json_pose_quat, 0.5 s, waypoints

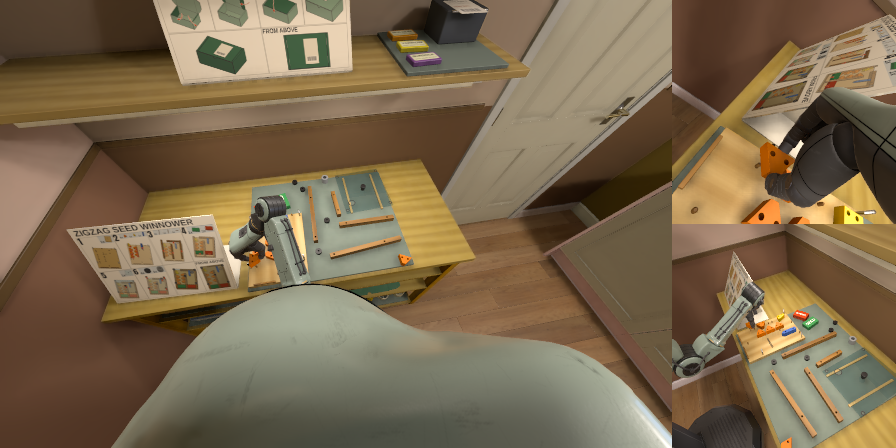R 523 139 88, -2 -1 -100, 17 98 -1, 17, tips 20 30 149, 20 78 150, 8 54 76, -13 52 68. Base. Head -20 57. Camera 96 -24 830, 52 -19 -84, -34 -94 0
{"arm": {"position": [0.523, 0.139, 0.088], "rotation": [0.010, -0.088, -0.996, 0.006], "gripper": 0.017, "thumb": [0.020, 0.030, 0.149], "index": [0.020, 0.078, 0.150], "middle": [0.008, 0.054, 0.076], "ring": [-0.013, 0.052, 0.068]}, "base": [0.000, 0.000, 0.000], "head": [-0.350, 0.990]}

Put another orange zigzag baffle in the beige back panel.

{"arm": {"position": [0.524, 0.139, 0.066], "rotation": [0.012, -0.088, -0.996, 0.007], "gripper": 0.001, "thumb": [0.021, 0.042, 0.145], "index": [0.022, 0.066, 0.147], "middle": [0.008, 0.053, 0.076]}}
